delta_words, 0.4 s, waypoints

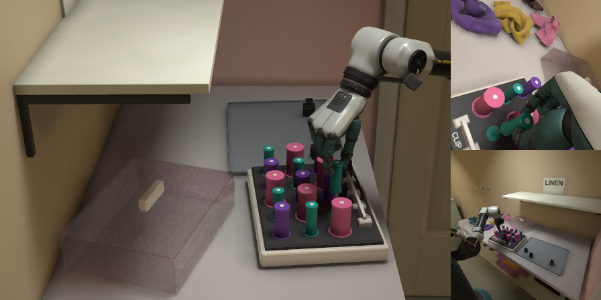R 185 678 1190, -1 100 0, -76 0 -65, 7, tips 15 31 124, 15 62 125, 7 45 63, -10 43 56, -22 42 51. Base. Camera 826, -1 47 88, 100 3 0

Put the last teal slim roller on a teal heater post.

R down 22 tipleft 1 close 7t501514496i502487496m500500500r500500500l500500500 B500500500
